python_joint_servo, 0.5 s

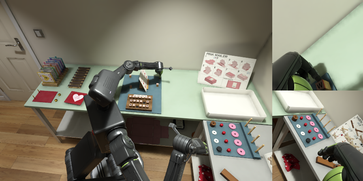R joints 33 84 8 125 88 -97 34, 361 -374 291, 0 0 -100, 100 0 0, 96, tips 15 -12 123, 21 106 124, 4 106 125, -13 107 122, -28 104 102. L joints 90 34 -115 42 71 -61 78, 668 449 42, 0 0 -100, -55 -84 0, 7, tips 15 -30 124, 16 -60 125, 6 -44 72, -10 -40 64, -21 -39 58. Torso joints 345. Base. Camera -21 -593 1107, 26 64 -72, 92 -40 -2
right.servo_j([0.579, 1.468, 0.139, 2.177, 1.528, -1.688, 0.594])
right.gripper.move(0.096)
right.move_thumb(0.015, -0.012, 0.123)
right.move_index(0.021, 0.106, 0.124)
right.move_middle(0.004, 0.106, 0.125)
right.move_ring(-0.013, 0.107, 0.122)
right.move_little(-0.028, 0.104, 0.102)
left.servo_j([1.569, 0.587, -2.000, 0.735, 1.240, -1.061, 1.358])
left.gripper.move(0.007)
left.move_thumb(0.015, -0.030, 0.124)
left.move_index(0.016, -0.060, 0.125)
left.move_middle(0.006, -0.044, 0.072)
left.move_ring(-0.010, -0.040, 0.064)
left.move_little(-0.021, -0.039, 0.058)
torso.move(0.345)
base.move(0.000, 0.000, 0.000)

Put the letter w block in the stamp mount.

right.servo_j([0.578, 1.466, 0.142, 2.177, 1.527, -1.690, 0.594])
left.servo_j([1.604, 0.603, -1.990, 0.765, 1.235, -1.094, 1.350])
left.gripper.move(0.000)
left.move_thumb(0.017, -0.046, 0.120)
left.move_index(0.018, -0.047, 0.120)
left.move_middle(0.006, -0.044, 0.066)
left.move_ring(-0.010, -0.040, 0.058)
left.move_little(-0.021, -0.040, 0.053)
